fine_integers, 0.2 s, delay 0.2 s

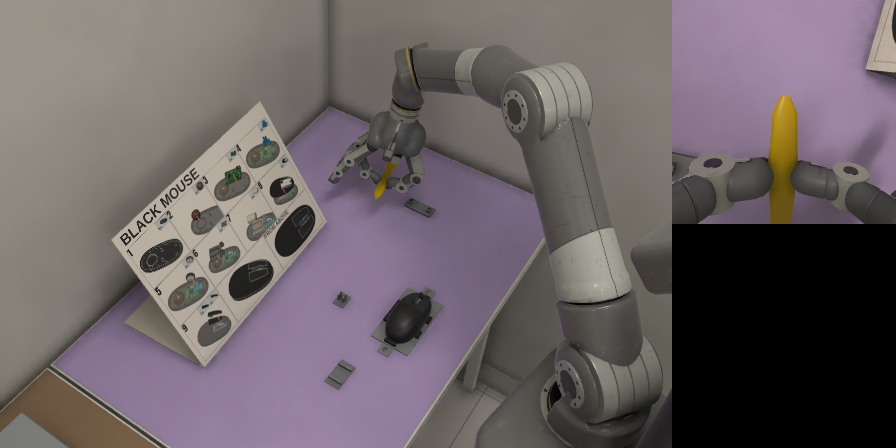R 660 -202 82, 8 19 -98, 90 40 15, 10, tips 0 -19 157, 30 95 176, 0 14 160, -30 94 177. Base. Camera -78 694 1220, 47 -48 -74, -72 -70 0
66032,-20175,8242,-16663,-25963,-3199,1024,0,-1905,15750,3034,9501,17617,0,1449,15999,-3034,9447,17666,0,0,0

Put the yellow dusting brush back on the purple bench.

74188,-17867,4610,-16548,-26175,-2862,30,0,-1564,15617,3034,9496,17562,0,449,15399,-3034,9512,17584,-5,0,0
